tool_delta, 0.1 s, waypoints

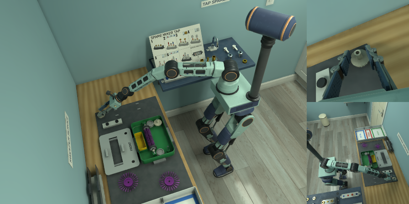R -530 1436 1221, -80 59 -8, -11 0 99, 43. Base. Camera 1490, -8 74 66, 99 10 0

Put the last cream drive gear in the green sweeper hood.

R500499500500501500469 B500500500
